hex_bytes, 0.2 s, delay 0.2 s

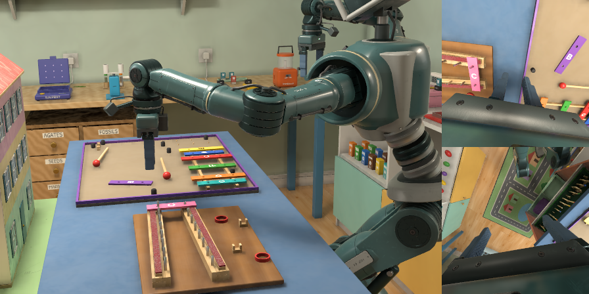R 296 277 1951, 0 100 0, -55 0 -84, 110. L -173 395 1321, -1 100 0, -7 0 100, 31. Base. Camera 505, 0 26 96, 100 2 0

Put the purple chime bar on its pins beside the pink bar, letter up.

80080080080080080000091DA3780C7DC7ED8A2B83800800800
